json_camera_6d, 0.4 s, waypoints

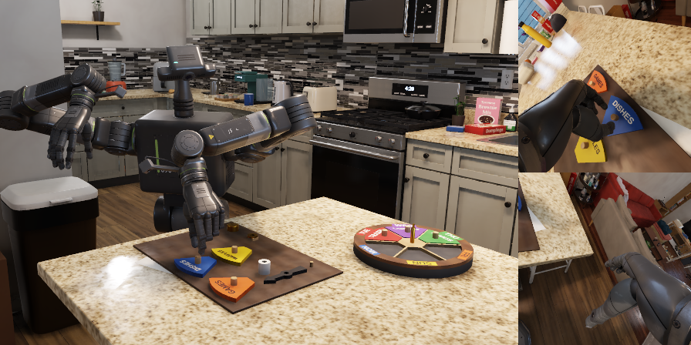R -470 -34 1359, -1 97 24, -20 23 -95, 96, tips 15 -12 123, 21 106 124, 4 106 125, -13 107 122, -28 104 102. L -134 160 1149, -1 97 24, -44 -22 87, 15, tips 15 -26 124, 15 -68 126, 6 -44 74, -10 -40 66, -22 -39 59. Base. Camera 484, 1 -97 -23
{"right": {"position": [-0.470, -0.034, 1.359], "rotation": [0.980, 0.061, -0.191, -0.200, 0.231, -0.952], "gripper": 0.096, "thumb": [0.015, -0.012, 0.123], "index": [0.021, 0.106, 0.124], "middle": [0.004, 0.106, 0.125], "ring": [-0.013, 0.107, 0.122], "little": [-0.028, 0.104, 0.102]}, "left": {"position": [-0.134, 0.160, 1.149], "rotation": [-0.897, 0.097, -0.431, -0.442, -0.221, 0.869], "gripper": 0.015, "thumb": [0.015, -0.026, 0.124], "index": [0.015, -0.068, 0.126], "middle": [0.006, -0.044, 0.074], "ring": [-0.010, -0.040, 0.066], "little": [-0.022, -0.039, 0.059]}, "base": [0.000, 0.000, 0.000]}

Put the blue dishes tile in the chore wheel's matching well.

{"right": {"position": [-0.469, -0.034, 1.359], "rotation": [0.980, 0.062, -0.191, -0.200, 0.231, -0.952], "gripper": 0.096, "thumb": [0.015, -0.012, 0.123], "index": [0.021, 0.106, 0.124], "middle": [0.004, 0.106, 0.125], "ring": [-0.013, 0.107, 0.122], "little": [-0.028, 0.104, 0.102]}, "left": {"position": [-0.134, 0.185, 1.154], "rotation": [-0.897, 0.095, -0.432, -0.442, -0.222, 0.869], "gripper": 0.003, "thumb": [0.015, -0.034, 0.124], "index": [0.016, -0.057, 0.126], "middle": [0.006, -0.044, 0.074], "ring": [-0.010, -0.040, 0.066], "little": [-0.021, -0.039, 0.059]}, "base": [0.000, 0.000, 0.000]}
